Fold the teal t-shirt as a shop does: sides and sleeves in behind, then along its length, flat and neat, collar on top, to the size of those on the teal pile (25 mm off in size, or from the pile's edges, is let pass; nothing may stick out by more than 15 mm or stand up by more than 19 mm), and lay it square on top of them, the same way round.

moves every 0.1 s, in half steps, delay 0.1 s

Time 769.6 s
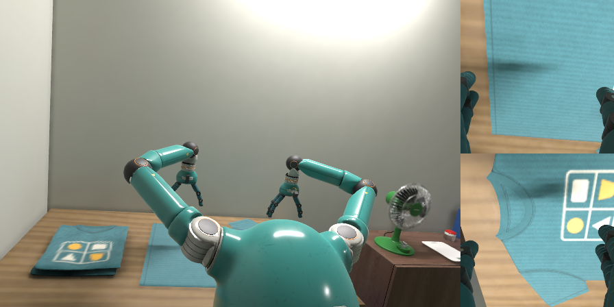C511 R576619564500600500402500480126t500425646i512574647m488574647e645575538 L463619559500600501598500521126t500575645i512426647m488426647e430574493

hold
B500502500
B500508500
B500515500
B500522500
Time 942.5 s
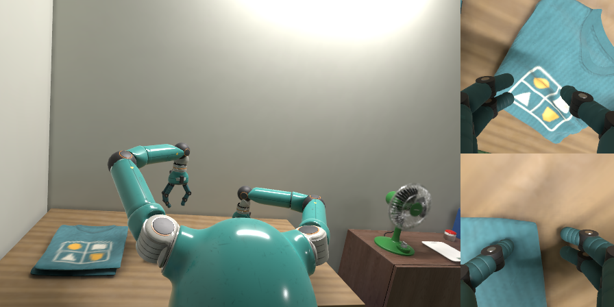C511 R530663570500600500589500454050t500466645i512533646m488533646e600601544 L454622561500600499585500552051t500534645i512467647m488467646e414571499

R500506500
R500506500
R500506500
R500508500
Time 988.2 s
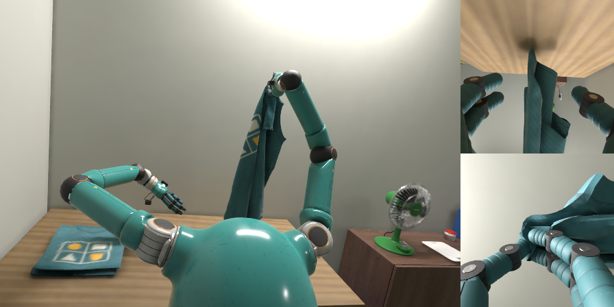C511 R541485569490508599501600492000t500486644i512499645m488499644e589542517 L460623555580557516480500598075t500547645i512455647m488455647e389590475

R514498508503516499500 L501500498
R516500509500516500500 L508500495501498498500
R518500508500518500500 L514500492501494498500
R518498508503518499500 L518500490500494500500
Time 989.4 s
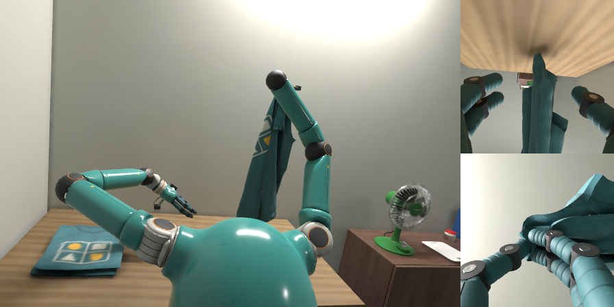C511 R554484575532505595499600495000t500486644i512499645m488499644e583539515 L472623550577557528467500594075t500547645i512455647m488455647e388587470

R518498508500518500500 L535500488500490500500e504484500
R518498508502520501500 L538500490500490500500e507480504
R517500510503518499500 L540502491500488500500
R518500513503518499500 L540502491500488500500
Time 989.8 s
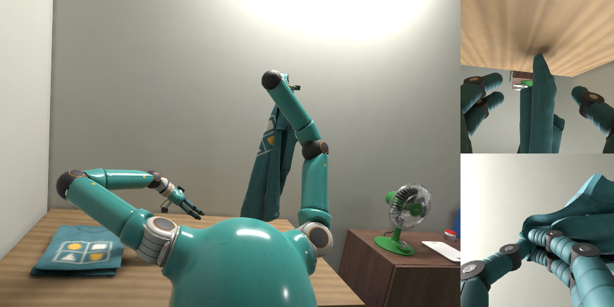C511 R557484576543504590499600496000t500486644i512499645m488499644e580539515 L479623548575557533460500592075t500547645i512455647m488455647e389584470

R517498510503518499500 L540500491500488500500
R516498509501516498500 L542502492499488502500
R517498507501516498500 L544502493499488502500
R517500507502516501500 L545502494500488500500
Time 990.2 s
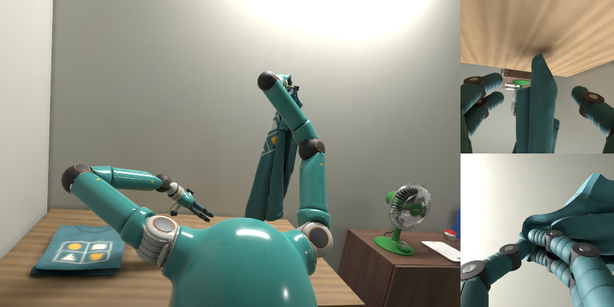C511 R562484578556503583499600497000t500486644i512499645m488499644e576538515 L489623546571557541451499587075t500547645i512455647m488455647e393578475

R514500508502514501500 L547502495500488500500
R512498507501512498500 L547502495498488499500
R510498506501512498500 L546502497498488499500
R510500506503510499500 L548504498500488500500
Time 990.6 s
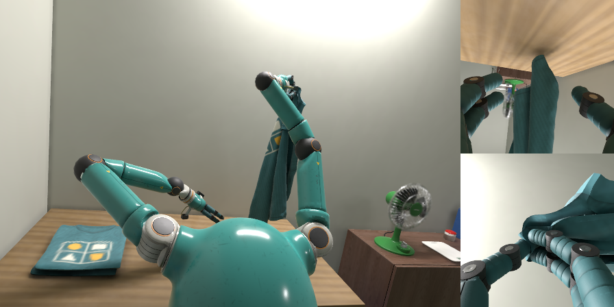C511 R566484580564502576499600498000t500486644i512499645m488499644e573538515 L500624545568557546443500582075t500547645i512455647m488455647e399571481

R509500505500508500500 L548502501500486500500e529498545
R507500504500506500500 L548502501500486500500e534502548
L547502502500488500500
L548502505500488500500
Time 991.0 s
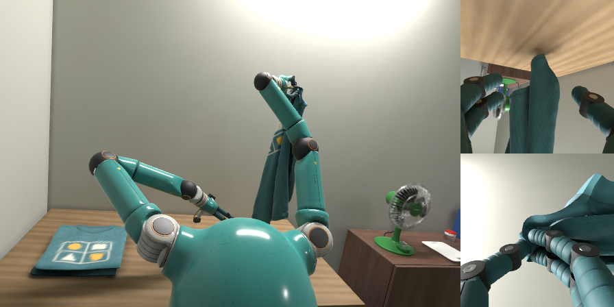C511 R567483580568502573499600499000t500486644i512499645m488499644e572538515 L509624545563557552437500577075t500547645i512455647m488455647e405571489

L548502505500488500500
L548500505500488500500e541522552
L546502504500490500500e540532551
L546502504500490500500e545532550
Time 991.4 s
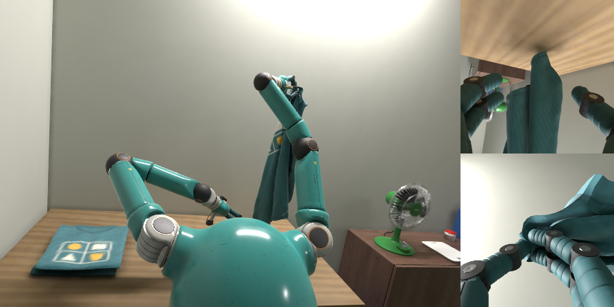C511 R567484580569501573499600499000t500486644i512499645m488499644e572539515 L521624546558557558429500571075t500547645i512455647m488455647e416576503

L545502506502490501500e547528546
L543502506502490501500e546534543
L543502506500490500500e548534540
L540502507501492498500e547536535
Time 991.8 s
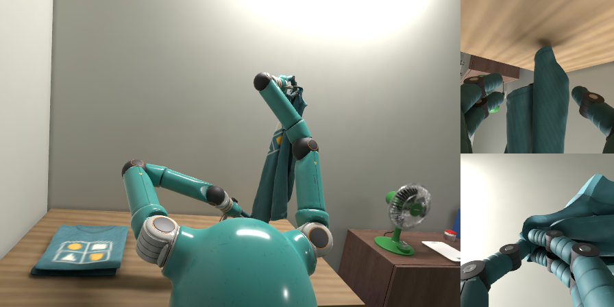C511 R567484580569501573499600499000t500486644i512499645m488499644e572539515 L530625547554557562425499566075t500547645i512455647m488455647e424581510

L538502506501492498500e545534531
L535502507500492500500e544534528
L534502506502494501500e544534524
L531504507502494501500e539532521
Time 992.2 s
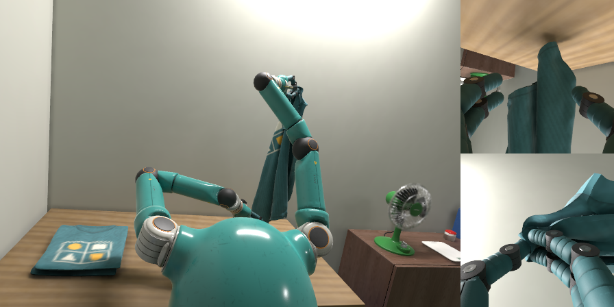C511 R567484580569501573499600499000t500486644i512499645m488499644e572539515 L539625549549557565420500560075t500547645i512455647m488455647e437590518

L526500506500494500500e538522515
L515500502
L504500500
hold
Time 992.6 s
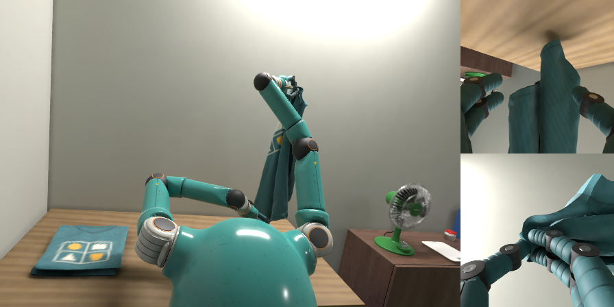C511 R567483580569501573499600499000t500486644i512499645m488499644e572539515 L544626550547557567418500558075t500547645i512455647m488455647e442593520

hold
hold
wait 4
L507498504t500498500i500502500m500501500
L514496508501500498500t500495500i500505500m500505500e513516505
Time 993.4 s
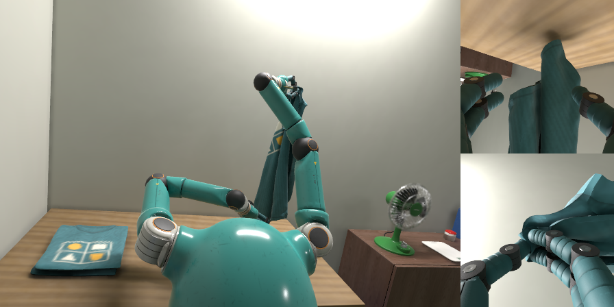C511 R567484580569501573499600499000t500486644i512499645m488499644e572539515 L543626550547557567418500558075t500547645i512455647m488455647e442593520

L519496511e514526508
L520498514503500499500t500496500e521524508
L522496513503500499500t500495500i500504500m500503500e525528508
L526494515t500499500i500501500m500500499e525532508
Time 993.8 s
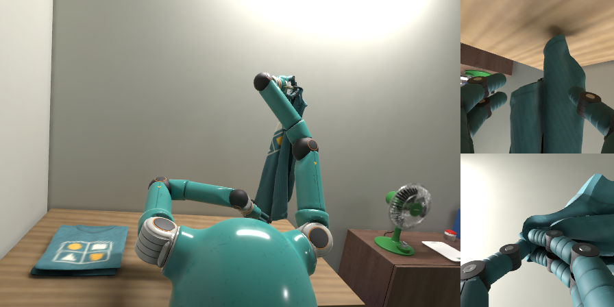C511 R567484581569502573499600499000t500486644i512499645m488499644e572539515 L547625552547557567418500558067t500542645i512459647m488459647e445597522

L528496516501500498500m500501500
R500500500 L528494516
L527494518504500498500
L527494518
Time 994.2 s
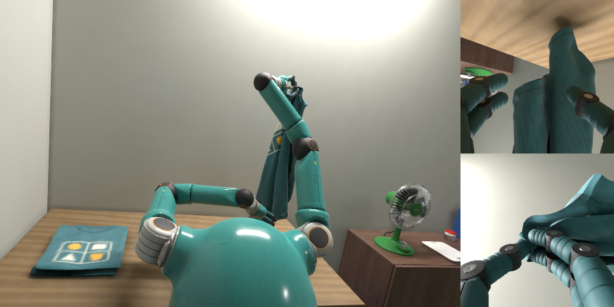C511 R567484580569501573499600499000t500486644i512499645m488499644e572539515 L554624556548555568418500558064t500541645i512460647m488460647e452601523

L525496517
L526496515501500498500
L522496513
L521496512503500499500
